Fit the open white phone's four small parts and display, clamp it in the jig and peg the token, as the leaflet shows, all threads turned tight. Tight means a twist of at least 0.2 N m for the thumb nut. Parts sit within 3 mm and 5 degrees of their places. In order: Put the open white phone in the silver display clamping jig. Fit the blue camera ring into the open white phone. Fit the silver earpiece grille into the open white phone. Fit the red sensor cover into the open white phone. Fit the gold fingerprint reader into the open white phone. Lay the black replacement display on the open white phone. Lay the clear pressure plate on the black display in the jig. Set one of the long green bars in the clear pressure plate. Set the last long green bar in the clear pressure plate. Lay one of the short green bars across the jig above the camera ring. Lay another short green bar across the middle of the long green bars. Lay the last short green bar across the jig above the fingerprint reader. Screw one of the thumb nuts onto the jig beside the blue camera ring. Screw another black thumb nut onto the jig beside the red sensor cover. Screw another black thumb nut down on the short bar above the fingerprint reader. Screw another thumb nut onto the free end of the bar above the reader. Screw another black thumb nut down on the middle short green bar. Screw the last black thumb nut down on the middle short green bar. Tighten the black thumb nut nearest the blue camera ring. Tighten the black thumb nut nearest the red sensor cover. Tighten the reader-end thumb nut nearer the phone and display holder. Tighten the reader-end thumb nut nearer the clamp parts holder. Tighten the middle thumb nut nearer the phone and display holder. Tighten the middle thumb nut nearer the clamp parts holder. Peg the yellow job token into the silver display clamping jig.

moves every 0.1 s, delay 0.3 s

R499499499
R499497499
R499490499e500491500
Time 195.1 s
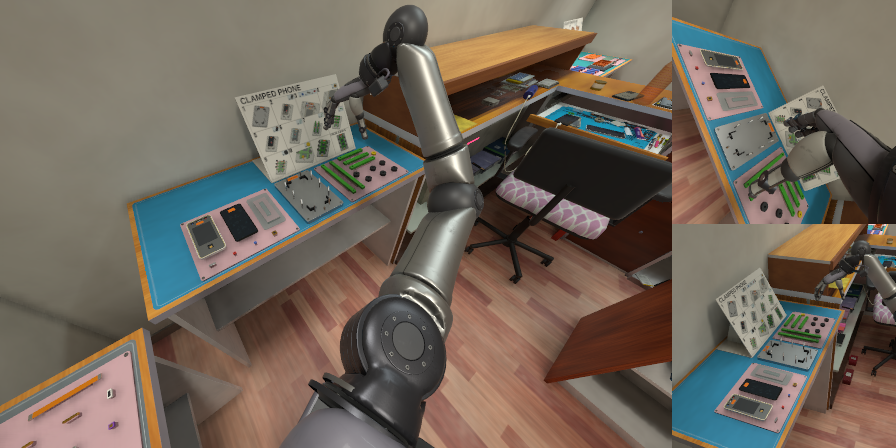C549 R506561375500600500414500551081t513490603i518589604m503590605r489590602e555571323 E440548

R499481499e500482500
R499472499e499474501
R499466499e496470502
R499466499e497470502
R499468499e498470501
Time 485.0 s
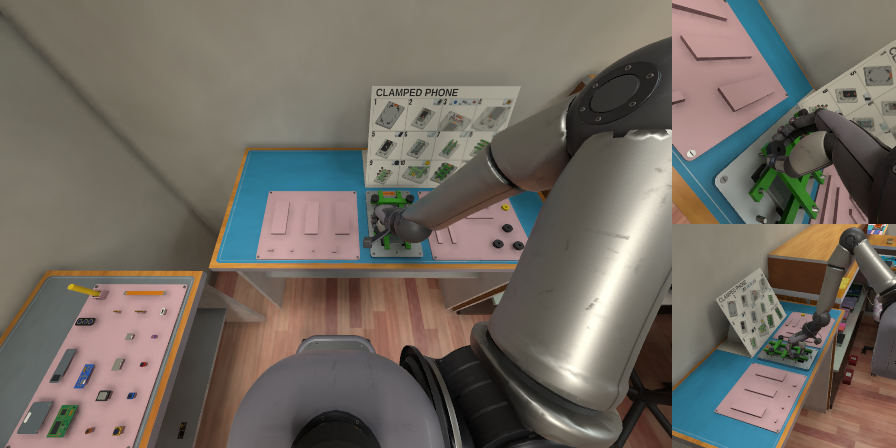C560 R531636326500600499513501599017t513524604i520552605m505555605r491536547e549522286 E500559

R501499499500449501500t498497500i500502500m500503500
R501499498500437501500t498497500i500503500m500504500
R500500498500433500500t499496500i500506500m500505500r500500501
R499500498500432500500t500498500r500499504
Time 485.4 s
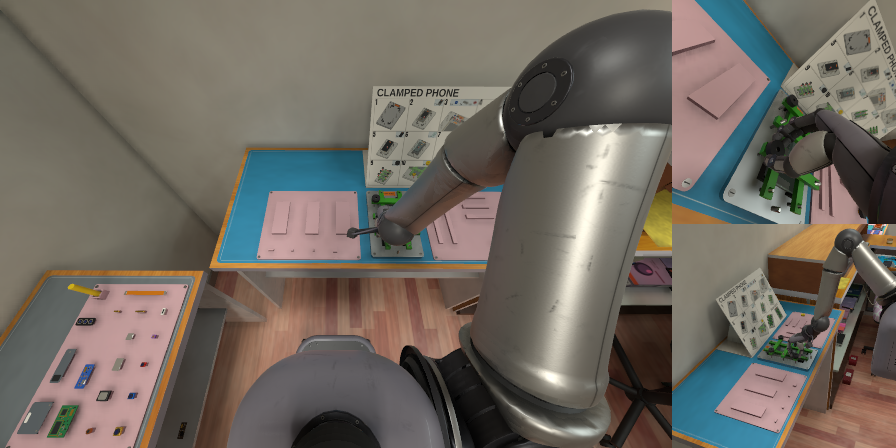C560 R531636327500600500494500600023t512520605i521555605m505557605r491535547e549522286 E500559

R499500498501433499500t501499500r500500505
R501500499501434500500r500499505e577559481
R503500500501434499500t501500500i499501500r500499505
R504500501501434500500
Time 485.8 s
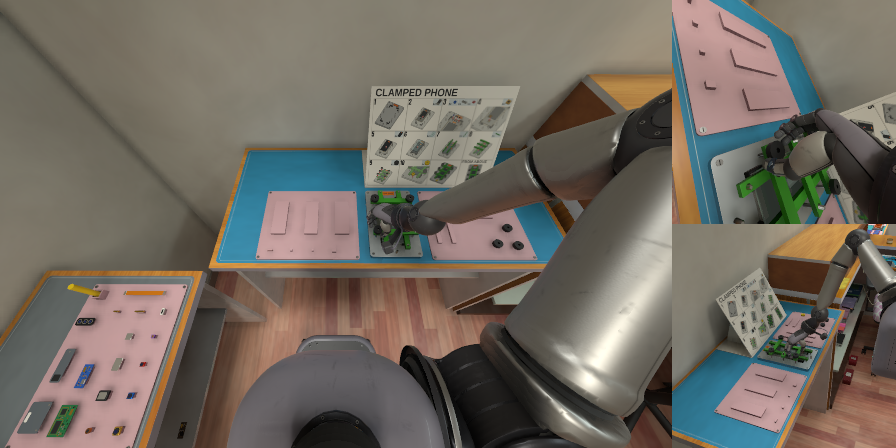C560 R529636326499600499434500575030t511518605i521560605m505561605r491534550e576530281 E500559

R503499500501434500500
R502499499500434500500
R500499499500434500500
R499499499499434500500
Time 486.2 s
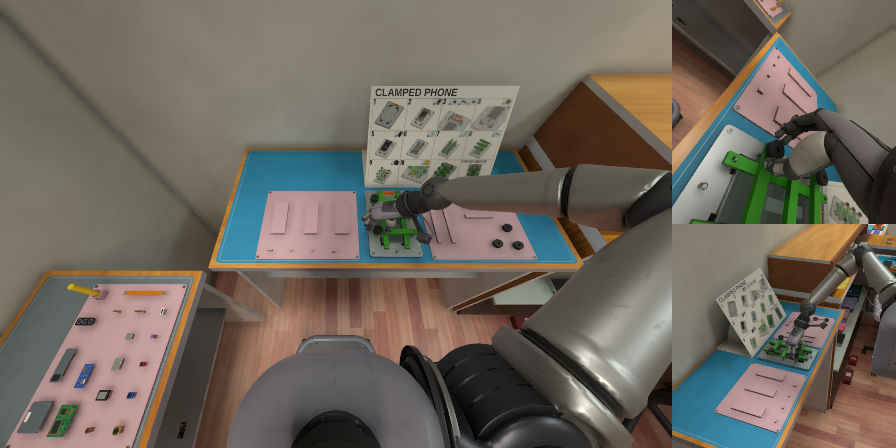C560 R530636326501600500401501510030t512518605i520561605m505561605r491533555e590550279 E500559

R498499499499434501500
R498499498499433500500t500506500i500495500m500495500
R498499498500433500500
R498499499500441500500t500506500i500495500m501495500
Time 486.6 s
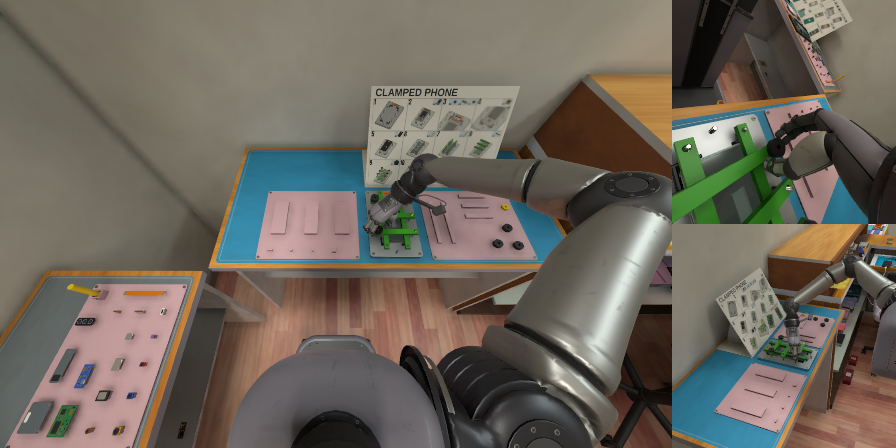C560 R531636326500600501419501441030t512518605i520561605m505561605r491533555e583556289 E500559

R499499499499461500500t500505500i500494500m501494500
Rt500500499i500494500m500500499
R500499499500493500500t500506498i500497499m500498498
Rt500513496i499496498m499495497r500501498
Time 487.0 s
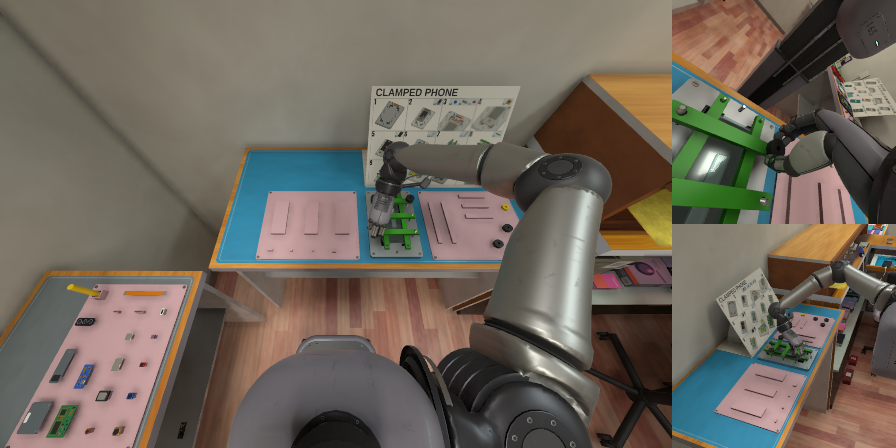C560 R531636326499600500473500404021t513523605i520556606m506556606r491533555e572557297 E500559

R499499499t501515496i499496498m500493498r500500497
R498499499500502499500t501513496m500494498
R498499498500519499500i499495498r500500498
R499499498500541500500r500500498
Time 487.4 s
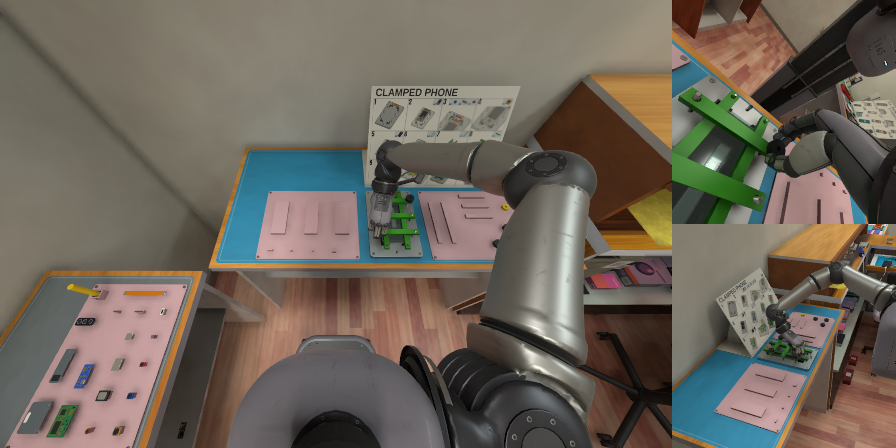C560 R531636326499600500479500402018t513524604i520554605m505556605r491534553e570557298 E500559

R499498499500559500500t500513496r500500498
R499498499500568500500t500514496r500500498
R499498499500571500500m499494498r500501498e544493464
R498498499500573500500i500494499m499493498r500501498
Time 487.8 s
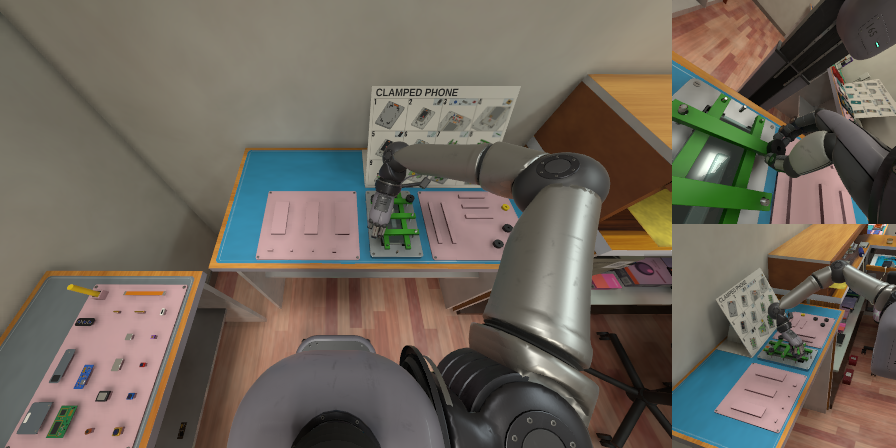C560 R531636326500600500440500420018t513524604i520554605m506556605r491534551e576557294 E500559

R498498500500573501500r500501498
R498498500500573501500t502514496m500492498
R497499500500572501500t502516495i499493498m500491497r500501499
R497498500500572501500i498493498r500501499
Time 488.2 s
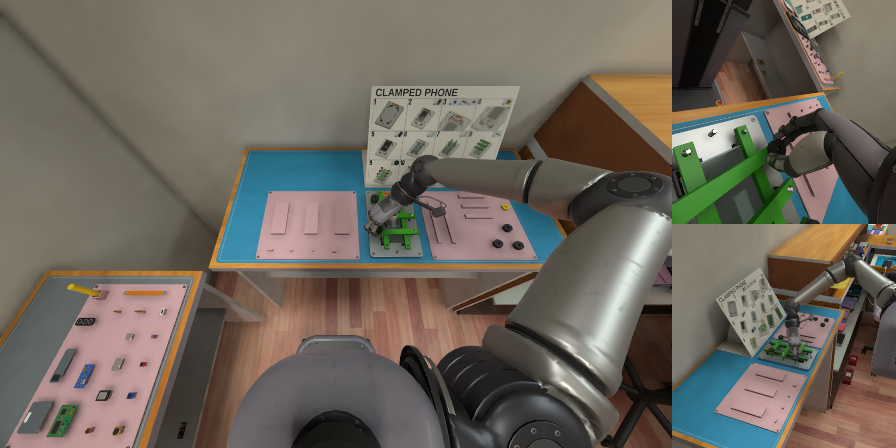C560 R531636326501600500402501479018t512525604i520554605m505556605r491535548e589553283 E500559

R497498500500573501500
R499498501501572501500e419433517
R501498501501556499500
R503498501502533498500t505518494i500496498
